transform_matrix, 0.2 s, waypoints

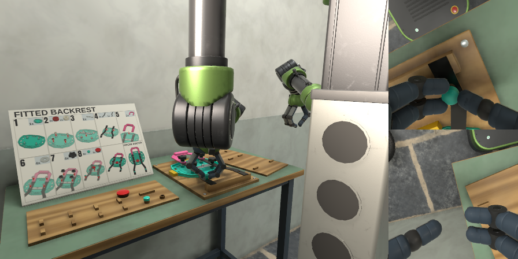R 307 -425 167, 0 0 -100, 15 99 0, 23, tips 0 -20 129, 12 20 131, -12 20 131. L 318 42 46, 0 0 -100, 52 86 0, 8, tips 0 13 129, 12 -13 130, -12 -12 130. Base. Camera -286 511 355, 81 -56 -19, -57 -82 0
right matrix: -0.989 0.149 0.002 0.307 0.149 0.989 -0.004 -0.425 -0.003 -0.004 -1.000 0.167; gripper: 0.023; thumb: 0.000 -0.020 0.129; index: 0.012 0.020 0.131; middle: -0.012 0.020 0.131
left matrix: -0.857 0.516 0.000 0.318 0.516 0.856 0.004 0.042 0.002 0.003 -1.000 0.046; gripper: 0.008; thumb: 0.000 0.013 0.129; index: 0.012 -0.013 0.130; middle: -0.012 -0.012 0.130
base: 0.000 0.000 0.000

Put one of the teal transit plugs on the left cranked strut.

right matrix: -0.989 0.149 0.002 0.307 0.149 0.989 -0.005 -0.425 -0.003 -0.004 -1.000 0.167; index: 0.012 0.019 0.131; middle: -0.012 0.019 0.131
left matrix: -0.856 0.516 0.000 0.318 0.516 0.856 0.004 0.042 0.002 0.004 -1.000 0.040; gripper: 0.000; thumb: 0.000 0.008 0.127; index: 0.012 -0.009 0.129; middle: -0.012 -0.008 0.128
